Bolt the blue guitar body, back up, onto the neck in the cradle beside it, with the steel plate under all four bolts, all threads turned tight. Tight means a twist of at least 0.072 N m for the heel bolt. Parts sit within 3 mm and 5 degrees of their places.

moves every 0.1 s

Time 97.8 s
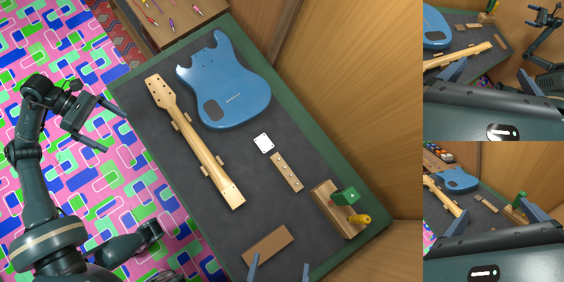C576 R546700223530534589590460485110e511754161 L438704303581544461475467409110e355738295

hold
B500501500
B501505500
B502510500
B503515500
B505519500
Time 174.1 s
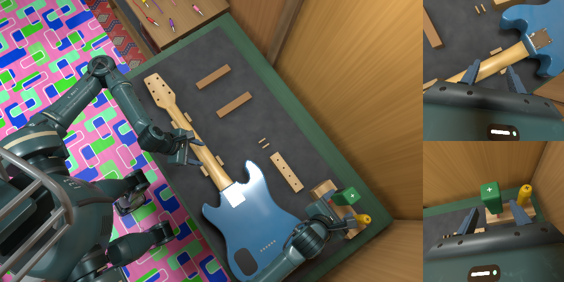C576 R597730259565561546557500418069e509722186 L495756300564576496495499400056e415728361

R485491492496501504496
R471490492493500508500
R459495495490500512496
R452504503489501513500
R450513511489501513496
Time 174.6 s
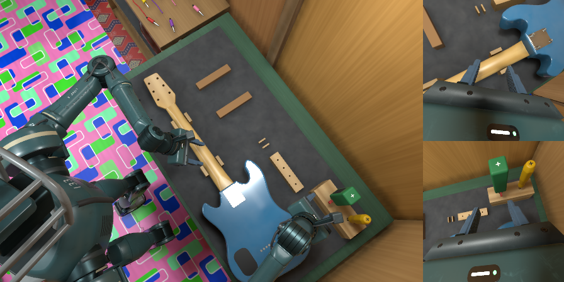C576 R581727256556575536556498417061e509719183 L495756300564576496495499400056e415728361

R450519515489501513500
R451520517489501513496
R451519517490501513500
R450519517490500513496
R450519516489500513500
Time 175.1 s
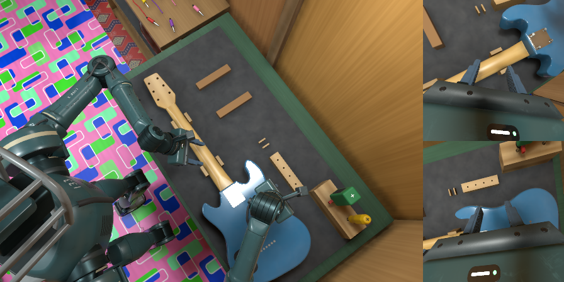C576 R555737264538591519556495417049e510719190 L495756300564576496495499400056e415728361

R450519516489500513496e501495519
R451518516490501512500e501487516
R452519515490501512496e501483517
R455526513489501513500e501483517
R462531510490501513496e500487516
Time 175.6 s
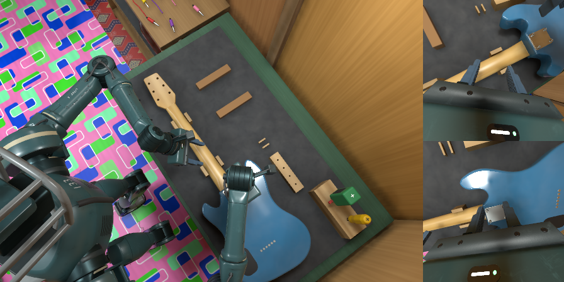C576 R528750272515599498556490418037e510713200 L495756300564576496495499400056e415728361

R474528505492501510500e500492513
R484521502495500507496e500499509
R493512501e500502504
R498504501499500502496
hold
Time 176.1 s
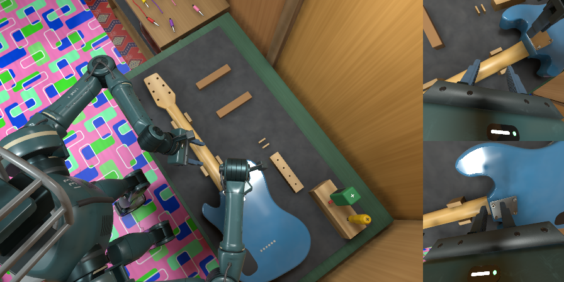C576 R522757273506599491557489419029e510712204 L495756300564576496495499400056e415728361

R500500500500500500496
hold
hold
hold
R500504499501500500500
R500509498502500501500
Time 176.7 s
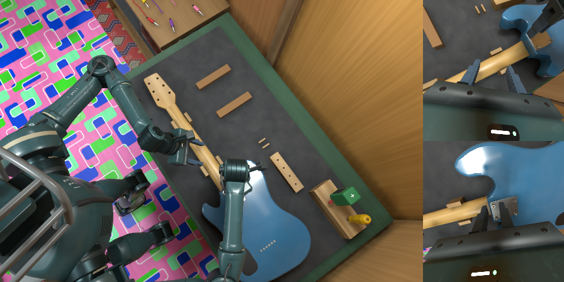C576 R522758273506600492557490418025e510712204 L495756300564576496495499400056e415728361

R500510498
R500508499
hold
R500502500
R500500500500500500475
